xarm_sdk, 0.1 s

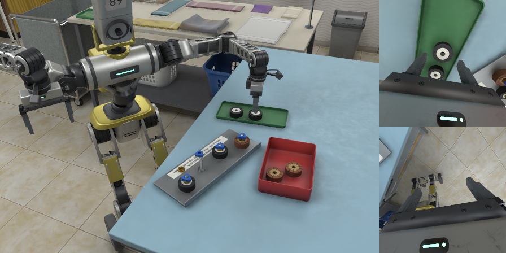R 345 -312 281, 0 0 -100, 0 -100 0, 110. L 311 485 71, 0 0 -100, 77 -64 0, 74. Base. Camera 1339 -310 891, -73 34 -59, 45 89 -5
right.set_servo_cartesian([345.1, -312.2, 281.3, -180.0, 0.0, 0.0])
right.set_gripper_position(850)
left.set_servo_cartesian([310.7, 485.0, 70.7, -179.9, 0.0, 49.9])
left.set_gripper_position(574)
base.move(0.0, 0.0, 0.0)

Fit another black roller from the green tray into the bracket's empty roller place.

right.set_servo_cartesian([344.9, -312.3, 281.6, -180.0, 0.0, 0.0])
left.set_servo_cartesian([310.7, 485.5, 66.6, -179.9, 0.0, 49.9])
base.move(-0.1, -0.1, 0.0)
